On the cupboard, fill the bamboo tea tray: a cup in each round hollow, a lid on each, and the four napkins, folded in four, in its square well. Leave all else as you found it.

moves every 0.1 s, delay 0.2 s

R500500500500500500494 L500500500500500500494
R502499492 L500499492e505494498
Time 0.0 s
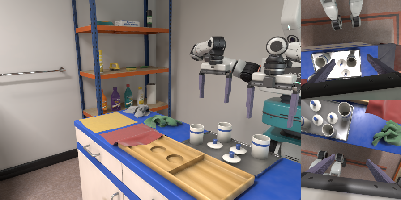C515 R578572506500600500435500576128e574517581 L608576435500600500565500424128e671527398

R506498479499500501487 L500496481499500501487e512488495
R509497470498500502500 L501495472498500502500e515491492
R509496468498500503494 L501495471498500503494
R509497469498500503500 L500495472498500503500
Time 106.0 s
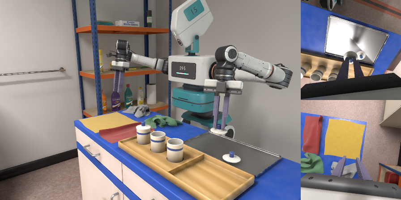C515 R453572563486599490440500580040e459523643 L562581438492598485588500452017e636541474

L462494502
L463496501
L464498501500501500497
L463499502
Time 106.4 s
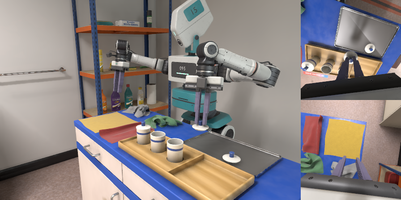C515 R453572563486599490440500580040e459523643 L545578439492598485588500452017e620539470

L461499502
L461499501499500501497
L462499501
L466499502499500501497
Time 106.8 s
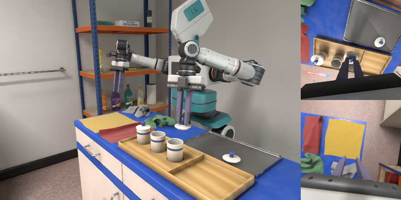C515 R453572563486599490440500580040e459523643 L529578440492599485588500452017e604537469

L470499502500500500497
L476499501
L482500500499500501497
L488501500499500501500
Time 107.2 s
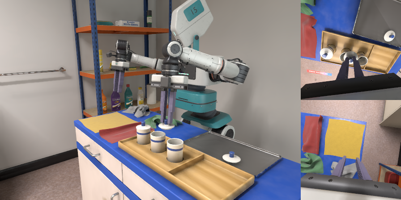C515 R453572563486599490440500580040e459523643 L514577441492599485588500452017e589535471

L492502500
L494504500
L495506501
L496508501
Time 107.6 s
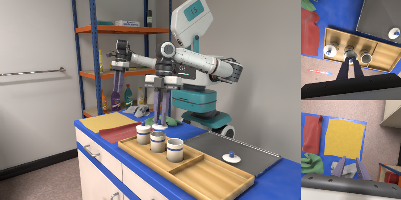C515 R453572563486599490440500580040e459523643 L509578441491598484588500452017e584534473

L497508500
hold
L500501500500500500497
L500500500500500500497
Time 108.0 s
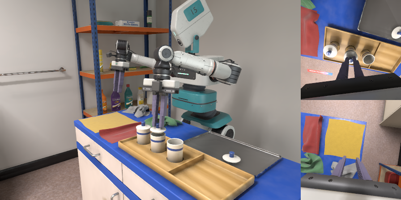C515 R453572563486599490440500580040e459523643 L508581441491598484588500452017e582536473

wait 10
L500501500
L501503500
L501504500
L500503500
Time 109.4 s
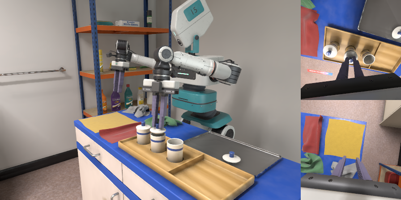C515 R453572563486599490440500580040e459523643 L508582441491598484588500452017e582536473

L500503500
L500503500
L500504500
L500504500
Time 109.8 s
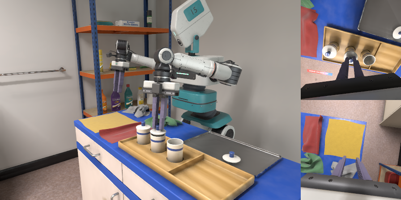C515 R453572563487599490440500580040e459523643 L508583441491598484588500452017e583537473

L500504500
L500503500
L500504500
L500504500
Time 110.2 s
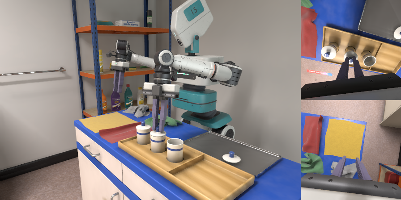C515 R453572563486599490440500580040e459523643 L508585441491598484588500452017e583537473

L500504500
L500505500
L500500500
hold
hold
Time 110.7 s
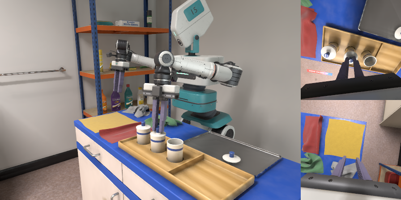C515 R453572563486599489440500580040e459523643 L508585441491598484588500452017e583538473

hold
hold
hold
L500501500500500500515
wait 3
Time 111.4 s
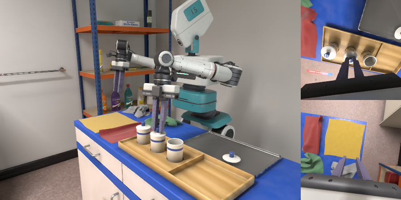C515 R453572563486599490440500580040e459523643 L508585441491598484588500452017e583538473

hold
hold
L500489501501499500500
L500479502501499500504
L501479504
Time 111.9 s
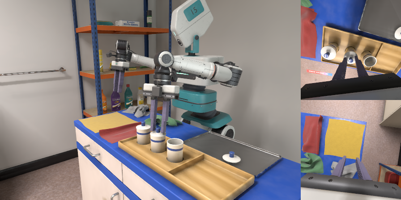C515 R453572563486599490440500580040e459523643 L508586441491598484588500452032e583538473

L503485503500500499500
L507493500
L512498499
L519500495
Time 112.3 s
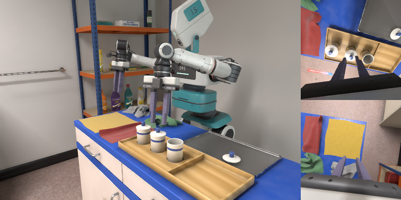C515 R453572563486599490440500580040e459523643 L508578442491599485588500452036e582534474

L525500492
L530501490
L534501489
L536501488
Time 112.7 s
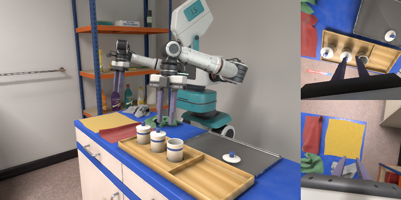C515 R453572563487599489440500580040e459523643 L516577440492599485588500453036e589535471

L536501487
L535502488
L534502489
L533503490
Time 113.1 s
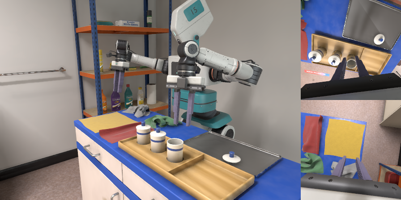C515 R453572563487599489440500580040e459523643 L531577435492599485588500453036e603537469

L532506490
L533509490
L535512491
L536515491
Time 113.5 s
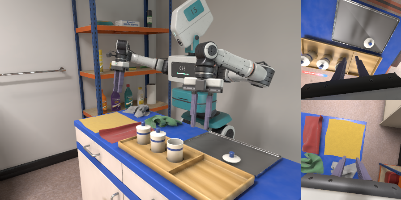C515 R453572563487599489440500580040e459523643 L546579430492599485588500452036e616539469

L534517491
L530518492
L526518493
L520517495
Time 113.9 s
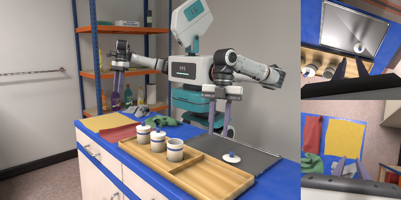C515 R453572563487599489440500580040e459523643 L561585426492599485588500453036e629542472

L514516496
L508515497
L505514498
L503513499
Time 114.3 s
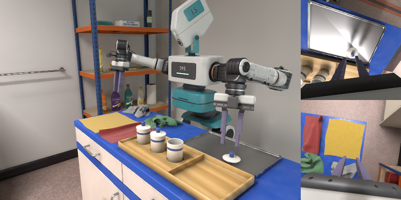C515 R453572563487599489440500580040e459523643 L570593423492599485588500452036e636543475

L502513499
L501513500
L501512500
L501507500
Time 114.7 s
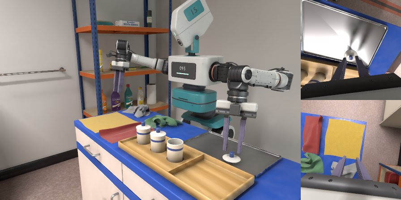C515 R453572563487599490440500580040e459523643 L572598423492599485588500453036e638544475

hold
hold
L500500500
L500500500500500500497
hold
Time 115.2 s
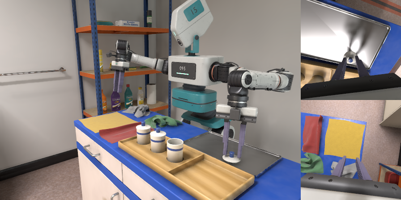C515 R453572563486599490440500580040e459523643 L572602423492599485588500453036e639545476

hold
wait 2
L500500500500500500497
hold
L500500500500500500497
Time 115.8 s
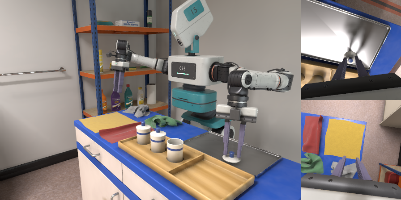C515 R453572563486599490440500580040e459523643 L572602423492599485588500453030e639545476

hold
L500500500500500500497
hold
L500500500500500500497
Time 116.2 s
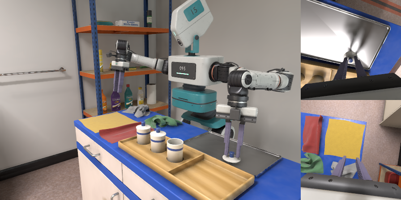C515 R453572563486599490440500580040e459523643 L572602423492599485588500453024e639545476

hold
L500500500500500500497
hold
L500500500500500500497
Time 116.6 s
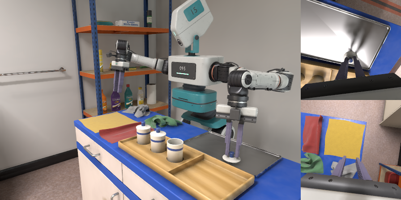C515 R453572563486599490440500580040e459523643 L572602423492599485588500453018e639545476

hold
L500500500500500500497
L500500500500500500497
L500500500500500500497
L500500500500500500497
L500500500500500500497
L500500500500500500497
L500500500500500500497
L500500500500500500497
L500499500500500500497
L499492500500500500497
L498485500500500500497
L497482500500500500497
L497481499499500501497
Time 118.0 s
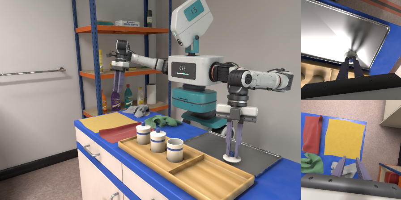C515 R453572563486599490440500580040e459523643 L572601423492599485588500453016e638545475

L496482499499501501497
L494483500500501500497
L490483500
L487483500500500500497
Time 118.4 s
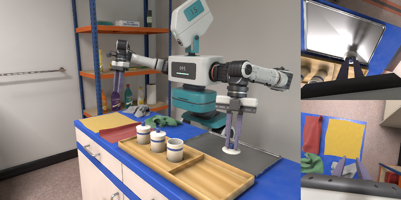C515 R453572563486599490440500580040e459523643 L571593423491598484588500452016e637544475

L481482500500500500497
L475482500500500500497e476491493
L471484500500500500497
L469486500500500500497
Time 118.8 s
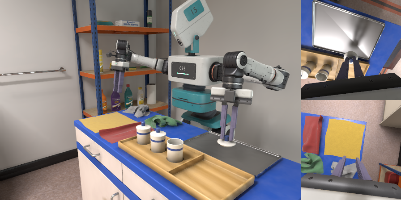C515 R453572563486599490440500580040e459523643 L565586423491598485588500452016e630542472

L469489500500500500497
L468491500499500500497
L466495500499500500497
L463497500500500500497
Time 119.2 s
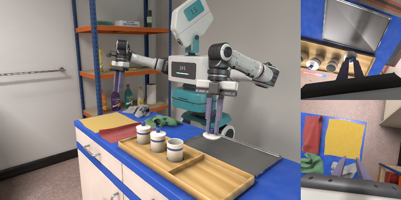C515 R453572563486599490440500580040e459523643 L552579423491599485588500452016e617539470

L461498500500500500497
L462499501499500500497
L468499501499500500497
L475499500499500501497
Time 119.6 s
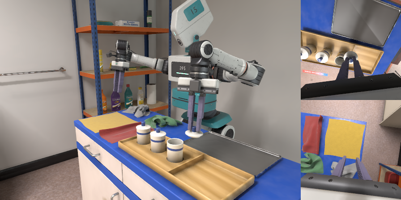C515 R453572563486599490440500580040e459523643 L536578423492599485588500452016e602536469

L483501500
L490502500
L494504500
L495506500
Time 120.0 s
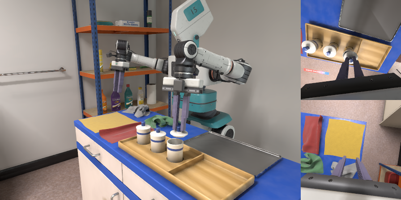C515 R453572563486599490440500580040e459523643 L524578423491598484588500452016e591535471

L497507500
L498507500
L499505500
hold
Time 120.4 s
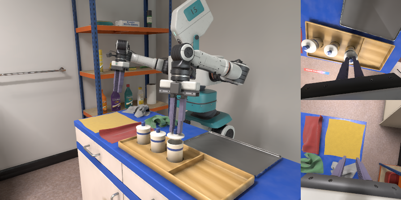C515 R453572563486599490440500580040e459523643 L522580423491598484588500452016e589536471

L500499500500500500497
L500499500501500500497
L500499500500500500497
L500500500500500500497
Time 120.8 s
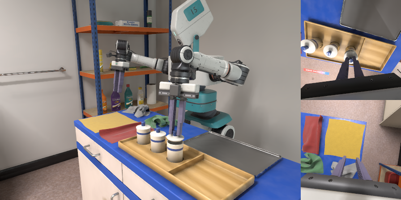C515 R453572563487599490440500580040e459523643 L522581423491598484588500452016e589536471

L500500500500500500497
L500500500500500500497
L500500500500500500497
L500500500500500500497
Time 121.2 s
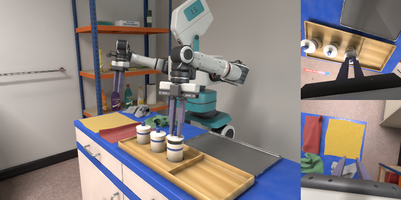C515 R453572563487599490440500580040e459523643 L522581423491598485588500452016e589536471

L500500500500500500497
L500499500500500500497
L500499500500500500497
L500500500500500500497
L500500500500500500497
L500500500500500500497
L500500500500500500497
L500501500500500500497
L500502500500500500497
L500503500500500500497
L500503500500499500497
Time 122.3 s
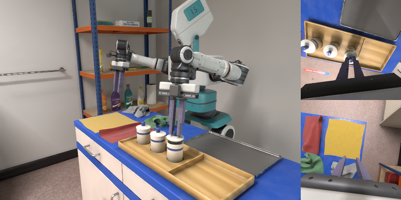C515 R453572563486599490440500580040e459523643 L522582423491598485588500452016e589536471

L500503500500499500497
L500504500500500500497
L500504500
L500504500
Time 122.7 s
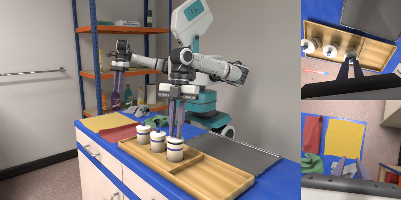C515 R453572563487599490440500580040e459523643 L522583423491598485588500453016e589537471

L500503501500500500497
L500503501500500500497
L500503500500500500497
L500504500500500500497
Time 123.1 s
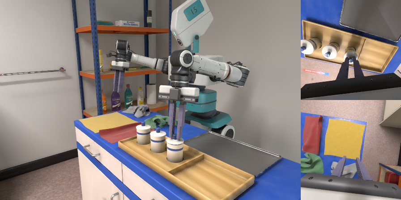C515 R453572563487599490440500580040e459523643 L522585423491598485588500452016e590538471

L500504500500500500497
L500505500
L500500500
hold
hold
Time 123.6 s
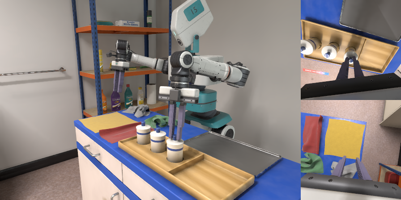C515 R453572563486599489440500580040e459523643 L522585423491598484588500452016e590538471

hold
L500500500500500500497
L500500500500500500497
L500501500500500500515
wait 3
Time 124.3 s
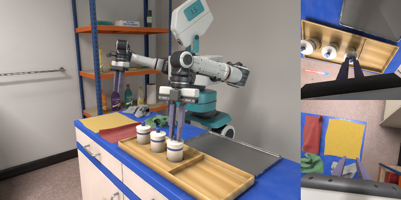C515 R453572563486599490440500580040e459523643 L522585423491598485588500452016e590538471

hold
L500499500
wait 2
L500492500500500500503
L501484501500500500506
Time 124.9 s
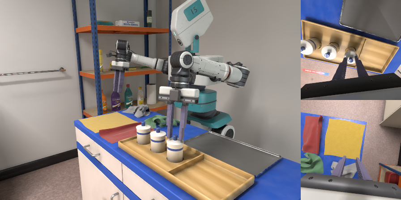C515 R453572563486599490440500580040e459523643 L522585423491598485588500452031e590538471

L501481502
L501483502500501499500
L501486502
L501490504500499500509
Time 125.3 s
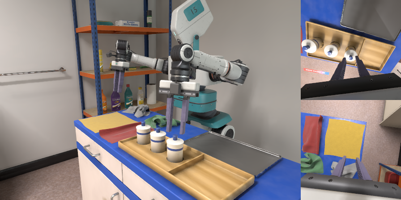C515 R453572563486599490440500580040e459523643 L522579424491598485588500452037e589536471

L500492507501495501500
L498493512503491501507
L494494519503489500500
L490495526503489500506
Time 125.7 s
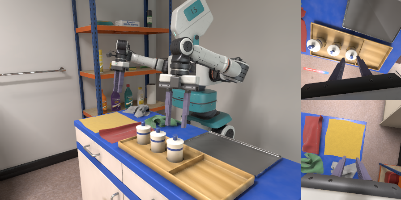C515 R453572563486599490440500580040e459523643 L522575426492599486590501456053e589533472

L487496532503489501500
L485496536503489501507
L482496539503489501500e493495503
L480497541503488501507e491492504
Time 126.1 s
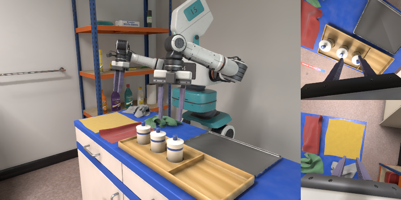C515 R453572563486599490440500580040e459523643 L518572438493599489596503472066e587533472

L479497540504488501500e488491505
L479498539504489501506e486489506
L478499535503489501500
L478499532503489501510
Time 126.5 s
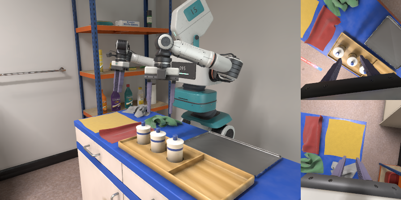C515 R453572563486599490440500580040e459523643 L509571456494599492599506490079e583530474

L477501528503488500500
L477503525503488499510
L477505525502488499500
L477506524502487499509
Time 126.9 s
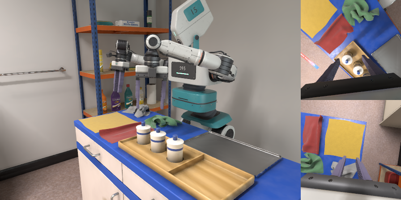C515 R453572563486599490440500580040e459523643 L499571469495600495600506508099e575528478

L476508524502487499500
L476510523502488499510
L477511522502488499500
L478512522502487499509
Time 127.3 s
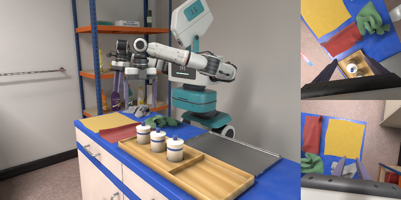C515 R453572563486599490440500580040e459523643 L489574480498600497596503527118e564528484

L479513521502487499500
L480514519501488499500
L481518518500491500500
L481522518500493501500
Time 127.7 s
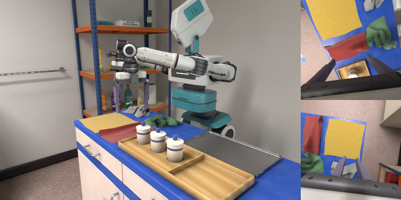C515 R453572563486599490440500580040e459523643 L479580490501600500589500545127e553529492

L482527517500494501500
L483529515500494500500
L486528513500494500500
L489525510500495501500
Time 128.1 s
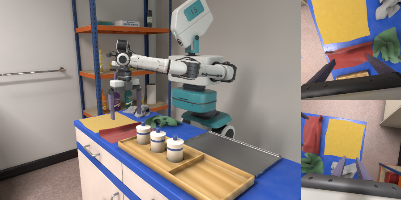C515 R453572563486599490440500580040e459523643 L471590498501600500583500555127e546534499

L493520507500497501500
L495516505
L496513504
L498511503500500500500
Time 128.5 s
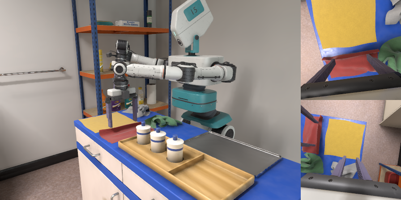C515 R453572563486599490440500580040e459523643 L468599501500600500580500560127e542539504

L498509502
L499507502
hold
hold
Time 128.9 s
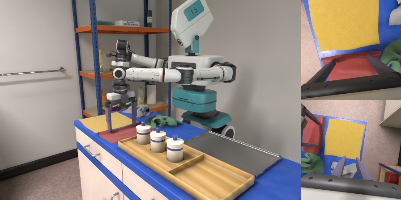C515 R453572563486599490440500580040e459523643 L466605503500600500580500560127e541542505

hold
hold
L499502500
L500505500
L500507500
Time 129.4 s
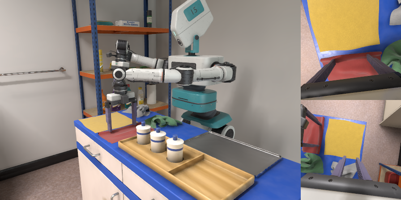C515 R453572563487599490440500580040e459523643 L466605503500600500580500560127e541542505

L500507499
L500506500
L500502500
hold
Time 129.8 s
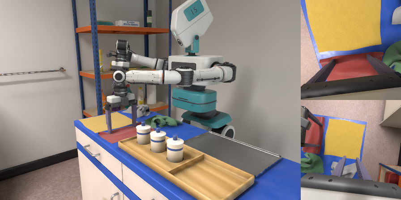C515 R453572563486599490440500580040e459523643 L466608503500600500580500560127e541543505

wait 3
L500492499500500500490
L501485499500500500490
L502483498500500500490
L503487498500500500469
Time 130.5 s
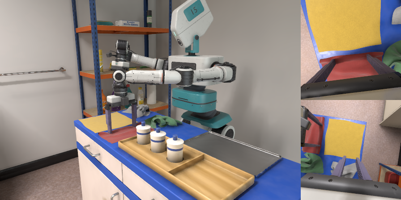C515 R453572563487599490440500580040e459523643 L466607503500600500580500560127e541543505

L504493496
L506497493500499500460
L508498490500500500467
L509498490501500500472
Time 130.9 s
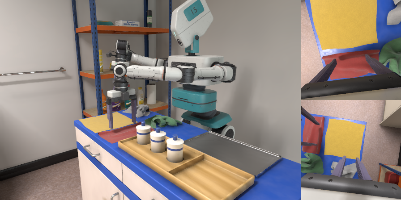C515 R453572563487599490440500580040e459523643 L467601502500600500580500560109e542540504

L508499491
L507500492500500499500
L505502495
L503503496500500500495
